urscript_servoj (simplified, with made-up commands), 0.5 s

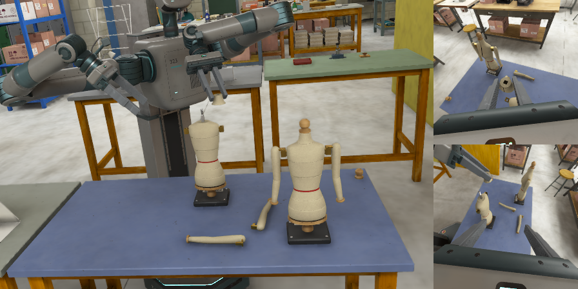R joints 83 96 -57 123 -61 72 -19, 452 -409 430, 43 51 -74, 77 -64 0, 108. L joints 110 1 -87 120 -117 93 104, 524 -152 407, 69 -20 -69, -28 -96 0, 38. Torso joints 677. Base. Camera 1615 -989 759, -75 56 -36, 62 77 -10
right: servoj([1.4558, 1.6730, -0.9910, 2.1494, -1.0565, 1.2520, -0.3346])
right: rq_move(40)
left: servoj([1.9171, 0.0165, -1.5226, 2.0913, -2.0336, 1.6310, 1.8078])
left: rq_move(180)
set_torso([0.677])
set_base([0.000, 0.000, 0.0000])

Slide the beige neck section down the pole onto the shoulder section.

right: servoj([1.4557, 1.6715, -0.9907, 2.1508, -1.0581, 1.2513, -0.3319])
left: servoj([1.9679, -0.1254, -1.5074, 2.1176, -1.9666, 1.7042, 1.9826])
left: rq_move(197)
set_base([0.000, 0.000, 0.0002])
